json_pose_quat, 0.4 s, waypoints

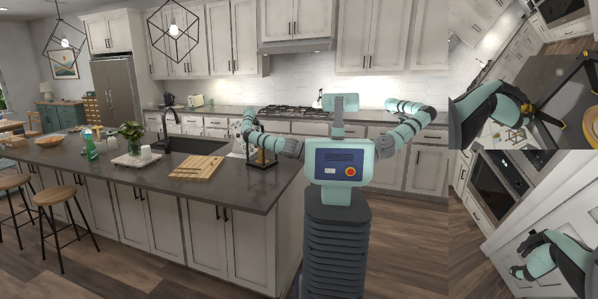R 494 -459 252, 0 0 -100, -5 -100 0, 26, tips 13 19 105, 20 59 106, 6 58 105. L 566 479 203, 0 0 -100, -84 54 0, 12, tips 13 -27 104, 20 -54 105, 6 -51 105. Base. Camera -1515 196 786, 92 25 -31, 24 -97 -6
{"right": {"position": [0.494, -0.459, 0.252], "rotation": [0.001, 1.000, -0.025, 0.002], "gripper": 0.026, "thumb": [0.013, 0.019, 0.105], "index": [0.020, 0.059, 0.106], "middle": [0.006, 0.058, 0.105]}, "left": {"position": [0.566, 0.479, 0.203], "rotation": [0.000, -0.480, 0.877, -0.001], "gripper": 0.012, "thumb": [0.013, -0.027, 0.104], "index": [0.020, -0.054, 0.105], "middle": [0.006, -0.051, 0.105]}, "base": [0.000, 0.000, 0.000]}

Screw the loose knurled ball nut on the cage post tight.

{"right": {"gripper": 0.027, "thumb": [0.012, 0.019, 0.104], "middle": [0.006, 0.059, 0.105]}, "left": {"position": [0.565, 0.479, 0.203], "rotation": [0.001, -0.522, 0.853, 0.002], "gripper": 0.018, "thumb": [0.013, -0.024, 0.104], "index": [0.020, -0.056, 0.105], "middle": [0.006, -0.055, 0.105]}}
